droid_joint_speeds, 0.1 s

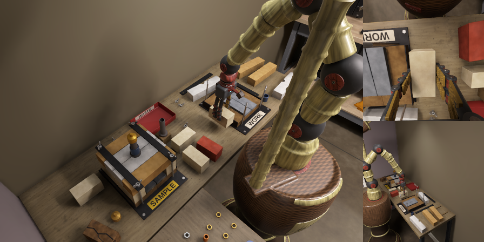R joints -16 -8 41 119 1 28 -6, 377 99 108, 0 0 -100, -37 93 0, 56. Torso joints 276. Base. Camera -327 612 981, 62 -26 -74, -39 -92 0

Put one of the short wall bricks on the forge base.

[0.29, 0.27, -0.15, -0.40, 0.01, 0.28, -0.33, 0.66, 0.000, 0.000, 0.000, 0.00]
